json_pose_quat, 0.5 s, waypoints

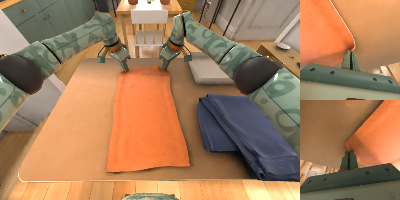R 714 -73 23, 14 22 -97, -77 64 3, 3. L 706 125 24, 15 -19 -97, 69 72 -3, 4. Base. Head 0 53. Camera 215 0 405, 61 0 -80, 0 -100 0
{"right": {"position": [0.714, -0.073, 0.023], "rotation": [0.110, -0.419, 0.898, 0.070], "gripper": 0.003}, "left": {"position": [0.706, 0.125, 0.024], "rotation": [0.103, 0.370, 0.921, -0.060], "gripper": 0.004}, "base": [0.000, 0.000, 0.000], "head": [0.001, 0.919]}

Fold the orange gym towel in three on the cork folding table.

{"right": {"position": [0.677, -0.075, 0.073], "rotation": [0.136, -0.525, 0.837, 0.075], "gripper": 0.006}, "left": {"position": [0.667, 0.124, 0.073], "rotation": [0.146, 0.478, 0.864, -0.068], "gripper": 0.006}, "head": [0.001, 0.918]}
